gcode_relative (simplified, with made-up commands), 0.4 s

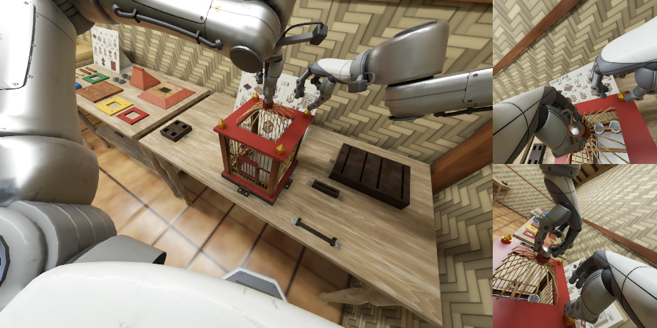R 617 -1 333, 22 26 -94, 60 72 34, 33, tips 14 26 134, 26 75 135, 7 75 135, -11 44 71. L 574 102 351, 0 0 -100, -98 -19 0, 30, tips 15 -28 134, 26 -74 135, 7 -74 135, -11 -43 71. Base. Camera 129 24 583, 61 20 -77, 31 -95 0

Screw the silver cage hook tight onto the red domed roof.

T1 G91 G1 X0.0 Y0.0 Z0.0 A0.0 B0.0 C0.0 S33.5
T2 G91 G1 X0.4 Y-0.2 Z-0.1 A0.1 B0.1 C-6.9 S4.9
T2 M100 (thumb) 1.7 -7.3 0.0
T2 M100 (index) 0.0 5.4 0.0
T2 M100 (middle) 0.0 8.5 1.0
